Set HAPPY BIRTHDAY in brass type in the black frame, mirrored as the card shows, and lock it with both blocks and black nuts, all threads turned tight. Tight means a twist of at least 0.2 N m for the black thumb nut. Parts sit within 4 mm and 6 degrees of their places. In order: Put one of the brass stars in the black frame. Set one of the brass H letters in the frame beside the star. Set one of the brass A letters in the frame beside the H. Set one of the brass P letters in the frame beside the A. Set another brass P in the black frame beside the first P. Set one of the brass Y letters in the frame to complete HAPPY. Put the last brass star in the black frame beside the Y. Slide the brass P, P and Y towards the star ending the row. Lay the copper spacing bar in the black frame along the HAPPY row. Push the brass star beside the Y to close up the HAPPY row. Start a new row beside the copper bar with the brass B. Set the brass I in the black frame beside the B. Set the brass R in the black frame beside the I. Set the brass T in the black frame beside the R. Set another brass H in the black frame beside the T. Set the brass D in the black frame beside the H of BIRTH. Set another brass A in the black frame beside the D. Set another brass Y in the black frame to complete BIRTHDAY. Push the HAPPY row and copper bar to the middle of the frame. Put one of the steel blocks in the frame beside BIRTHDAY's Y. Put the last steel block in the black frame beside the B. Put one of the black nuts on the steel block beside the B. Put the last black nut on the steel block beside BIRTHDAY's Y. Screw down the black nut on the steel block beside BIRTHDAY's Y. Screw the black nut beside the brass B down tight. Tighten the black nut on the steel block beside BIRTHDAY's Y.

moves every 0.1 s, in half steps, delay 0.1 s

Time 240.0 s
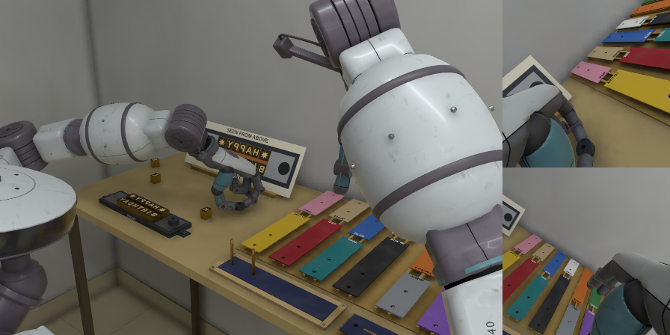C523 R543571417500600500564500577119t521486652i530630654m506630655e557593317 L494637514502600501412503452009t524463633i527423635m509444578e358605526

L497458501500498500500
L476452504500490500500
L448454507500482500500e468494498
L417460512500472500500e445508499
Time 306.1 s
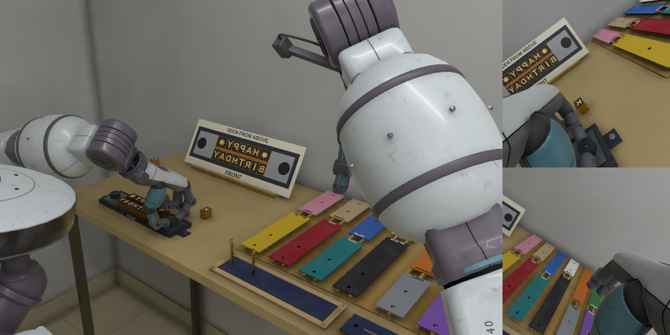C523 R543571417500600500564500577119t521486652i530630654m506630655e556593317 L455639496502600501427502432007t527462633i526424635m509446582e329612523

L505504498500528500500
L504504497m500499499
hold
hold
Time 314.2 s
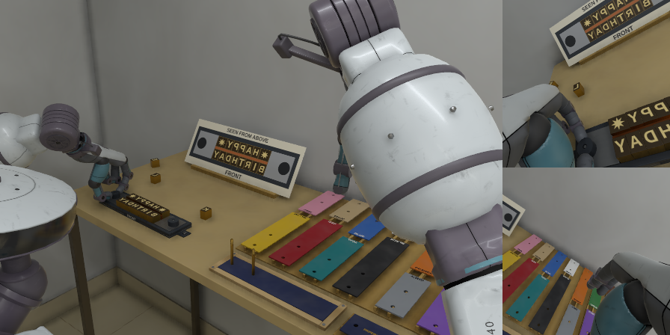C523 R543571417500600500564500577119t521486652i530630654m506630655e556593317 L411639532501600502450503414007t524463633i528424635m509446580e286620501

L504504502500538500500m500498498
L502504501500536500500
L502504501500536500500
L502504501500536500500
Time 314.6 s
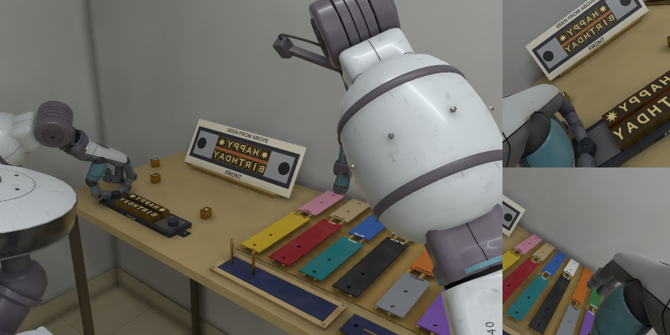C523 R543571417500600500564500577119t521486652i530630654m506630655e556593317 L412639533501600502428502430008t524463633i528424635m509444578e282621498

L502504501498538499500
L503504499498538499500
L503504499500536500500
L503504499500536500500
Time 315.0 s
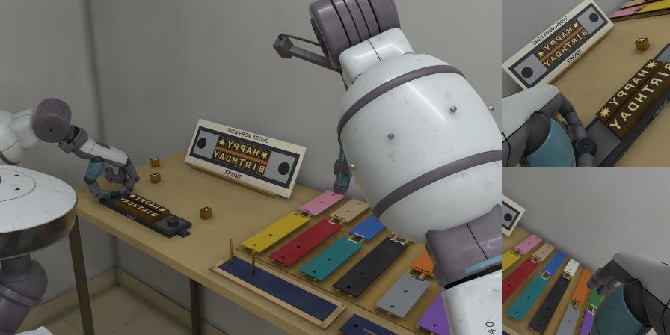C523 R543571417500600500564500577119t521486652i530630654m506630655e556593317 L412639533502600501412502452008t526463633i527424635m509444578e281622497

L504504497500536500500
L502504496500524500500
hold
hold
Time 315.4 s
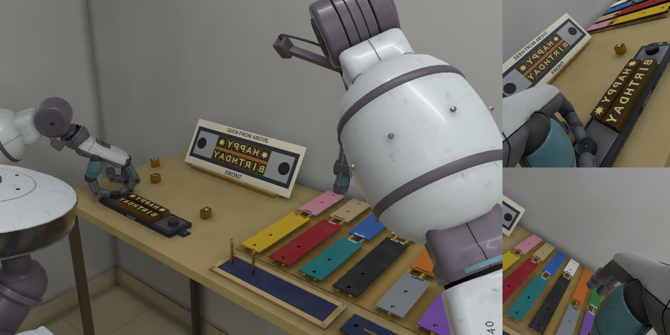C523 R543571417500600500564500577119t521486652i530630654m506630655e556593317 L412640533503600501406503467008t527463633i527424635m509444578e281622497

L500500500500500500500
hold
hold
hold
L500500500500500500500
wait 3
Lt499485494
Lt499493497i501508496
Lt500501500i500501500
Li500499500
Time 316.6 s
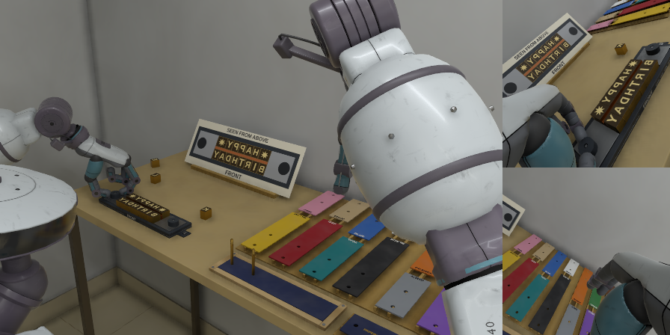C523 R543571417500600500564500577119t521486652i530630654m506630655e556593317 L412639533503600501406503466008t527463633i527424635m509444578e281622497

Lt500501500
Lt500501500i500499500
Lt500502500i500499500
Lt500506502i499494500m500500502
Lt499506500i499491499m500501507
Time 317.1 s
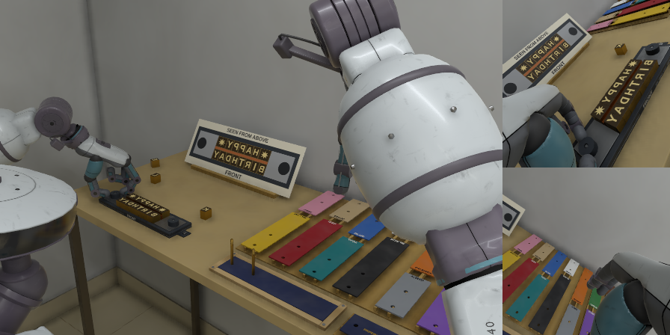C523 R543571417500600500564500577119t521486652i530630654m506630655e556593317 L412639533503600501406503466014t527467633i527420635m509444579e281622497

Lt498504500i498492500m500502509
Lt497502499i499498500m500502509
Lt498500500m500500507
Lt499499500m500500505
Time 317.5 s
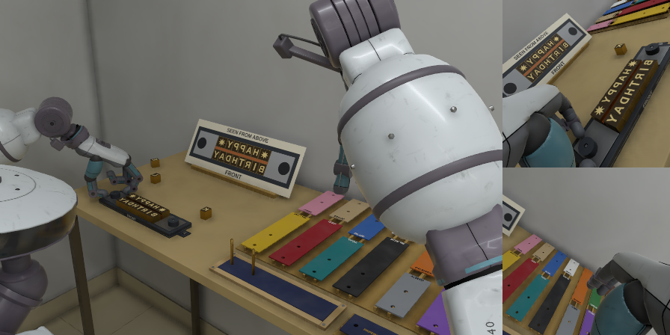C523 R543571417500600500564500577119t521486652i530630654m506630655e556593317 L412639533503600501406503466020t524470633i525414635m509446590e281622497

Lt500495499i500503499m500500501
Lt501492498i501507498m500500496
Lt500501500i500499500m500500499
L498500499500486500500t500503501i500497501m500500503
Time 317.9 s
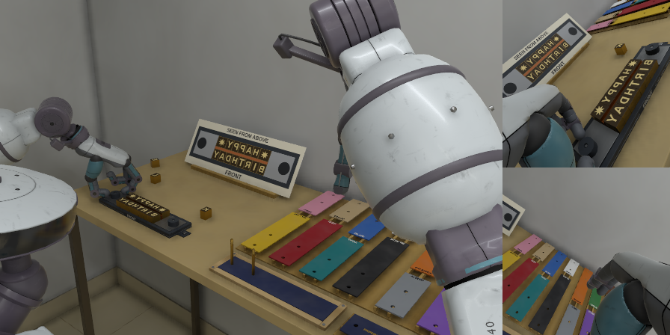C523 R543571417500600500564500577119t521486652i530630654m506630655e556593317 L412639533503600501406503466013t524465632i526418634m509446589e281622497

L497498496501460503500
L498498495501436503500
L498500495501420503500
L497500496502418501500
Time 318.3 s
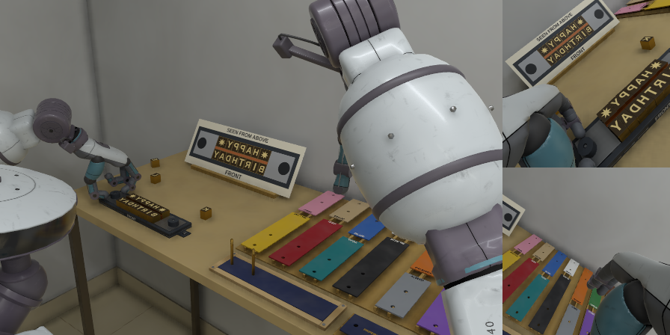C523 R543571416500600500564500577119t521486652i530630654m506630655e556593317 L412639532501600501429501430018t524469633i526415635m509446593e283621498

L496502498502430501500
L499502497502448501500i499500501
L499502497501472503500i499500501
L500502500
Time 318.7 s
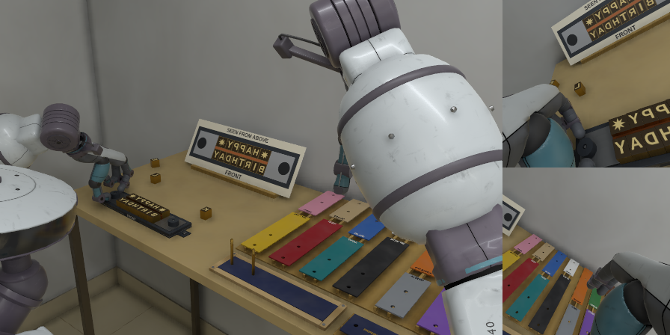C523 R543571416500600500564500577119t521486652i530630654m506630655e556593317 L411639532501600502461502408017t524469633i525415635m509446593e289621503

hold
hold
Lt500498500i500501501
Lt500495500i500504500
Li501505500
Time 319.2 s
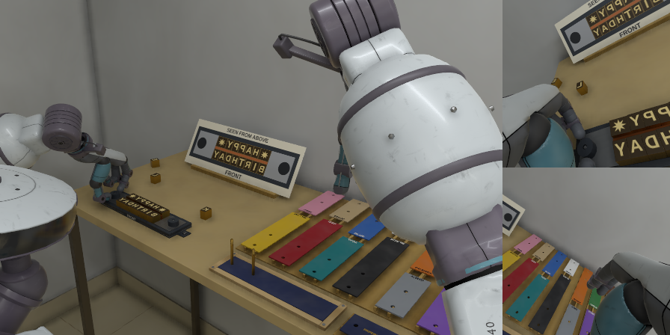C523 R543571417500600500564500577119t521486652i530630654m506630655e556593317 L411639532501600502461502408015t524467633i526417635m509446593e289621504

Li501505500
Lt500503500i500504501
Li500504501
Li500505500
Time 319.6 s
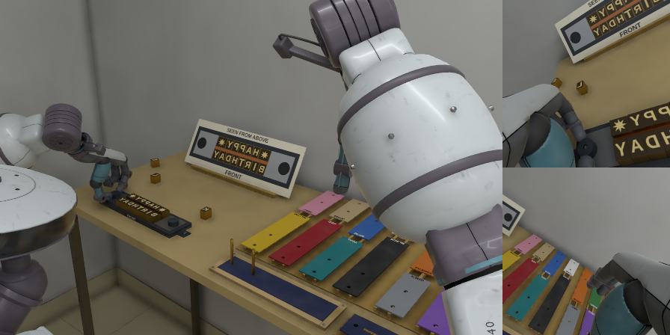C523 R543571417500600500564500577119t521486652i530630654m506630655e556593317 L411639532501600502461502408012t524466633i526422635m509446593e289621504

Li501505500
Li501505500
Lt500497499i500503498m500500499
Lt501490497i502509495m500500497
Lt502484494i503514492m500501496
Lt502485494i503515492m500500496
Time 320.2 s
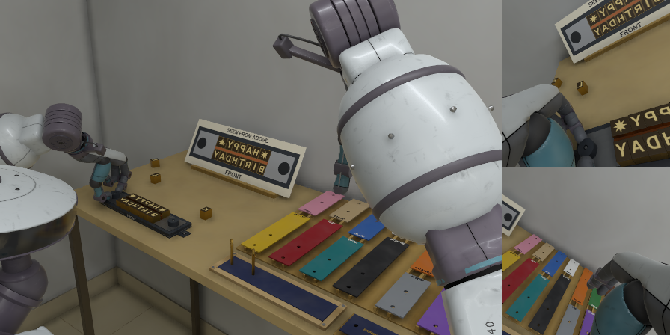C523 R543571417500600500564500577119t521486652i530630654m506630655e556593317 L411640532500600502461502408008t524464632i527425634m509446591e289621504

L501502498t502484494i503517492m500500496
Lm500500496
L501504498m500500496
L501504498500502500500m500500496
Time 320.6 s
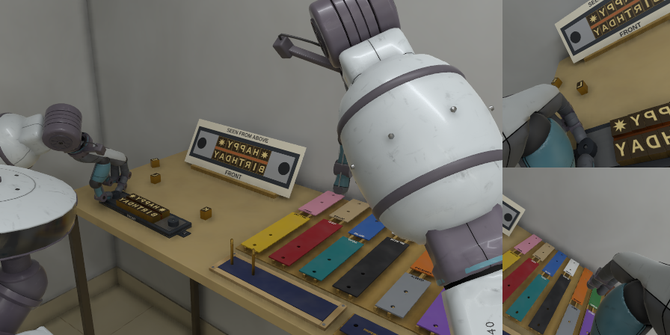C523 R543571417500600500564500577119t521486652i530630654m506630655e556593317 L411639532501600502461502408007t524463633i527425635m509446586e289621504

L501504498500514500500
L502504501500526500500m500500496
L502504501500532500500
L503504499500534500500
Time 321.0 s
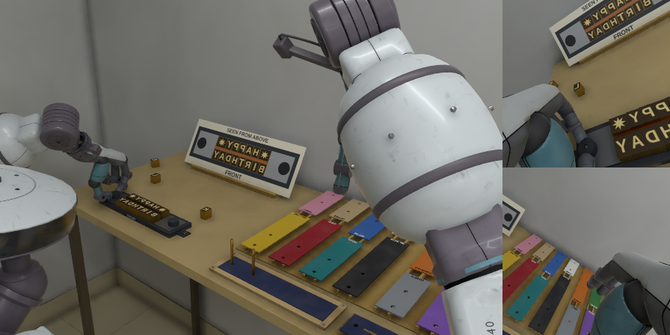C523 R543571417500600500564500577119t521486652i530630654m506630655e556593317 L411639533501600502450502413007t526463633i527425635m509446581e286621501

L503504499500534500500t499485493m500498498
L504504497500536500500
L505504498500536500500
L505504498500536500500
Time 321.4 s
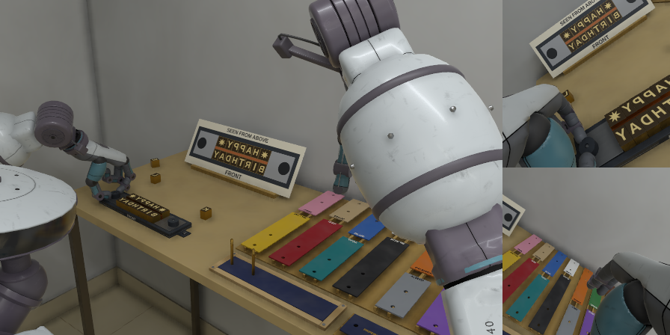C523 R543571417500600500564500577119t521486652i530630654m506630655e556593317 L411639533501600502431502428008t527463633i527425635m509444579e283622498

L504504497500536500500
L504504497498534499500
L504504495498534499500
L504504497500534500500
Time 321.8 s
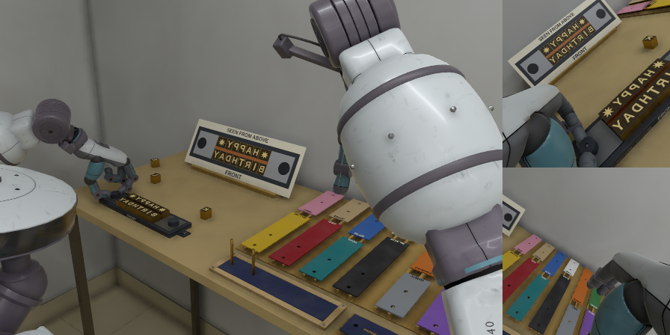C523 R543571417500600500564500577119t521486652i530630654m506630655e556593317 L412639533502600501416503446008t528463633i527425635m509444579e281622497

L504504497500524500500
hold
hold
hold
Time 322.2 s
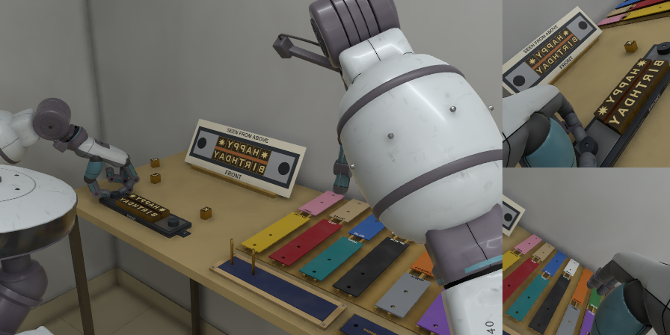C523 R543571417500600500564500577119t521486652i530630654m506630655e556593317 L412639533503600501410503457008t527463633i527425635m509444579e281622497

L500500500500500500500
Lt498485494
L501500498
hold
L500500500500500500500
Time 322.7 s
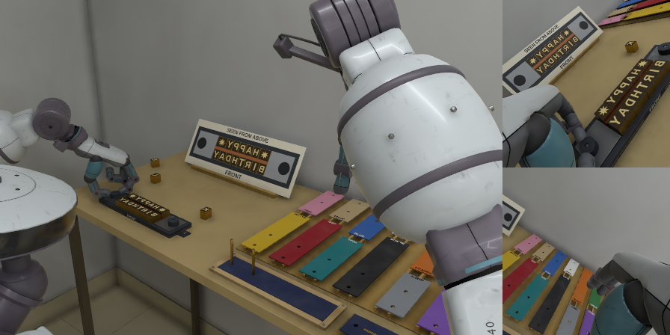C523 R543571417500600500564500577119t521486652i530630654m506630655e556593317 L412639534503600501410503456007t525463633i527425635m509444579e281622497

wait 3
Lt499490496i502513494
Lt500497499i501504499
Lt500501500i500499500
hold
Lt500501500i500499500
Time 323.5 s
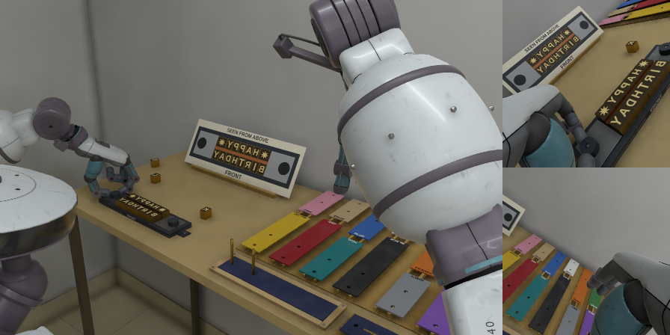C523 R543571417500600500564500577119t521486652i530630654m506630655e556593317 L412639534503600501410503456009t525464633i526424635m509444579e281622497

Lt500501500i500499500
Lt500504500i499497500
Lt500507500i499491500m500501505
Lt500505500i499489499m500500507
Lt500501500i499491499m500500507
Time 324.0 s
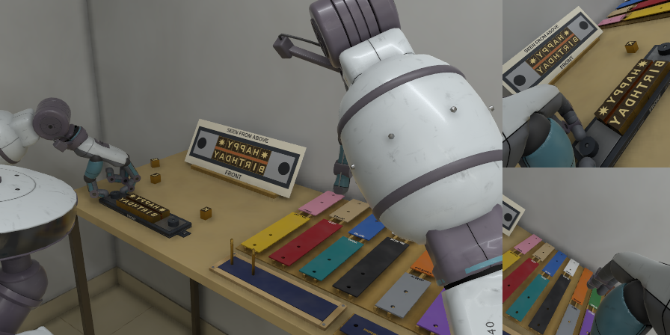C523 R543571417500600500564500577119t521486652i530630654m506630655e556593317 L412639533503600501410503456019t525470633i526415635m509445583e281622496

Lt499499500i499497500m500500507
Li500502500m500501506
Lm500501505
Li500502500
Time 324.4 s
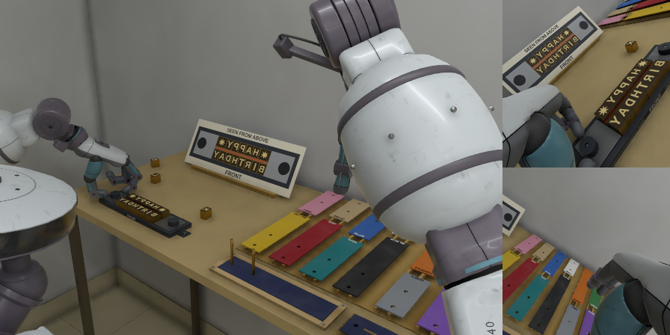C523 R543571417500600500564500577119t521486652i530630654m506630655e556593317 L412639534503600501410503456019t524469633i525414635m509446591e281622496

Lm500500502
L500500500500496500500
L499500497501478503500
L498500495500452504500
L497500492501430503500
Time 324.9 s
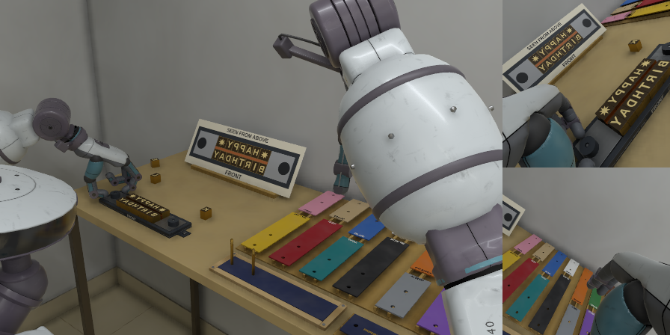C523 R543571417500600500564500577119t521486652i530630654m506630655e556593317 L412639533502600501416502446018t524469633i525415635m509446593e282622497

L496500494502418501500i500500501
L497500496502430501500
L501502498501450503500
L500502500499472502500
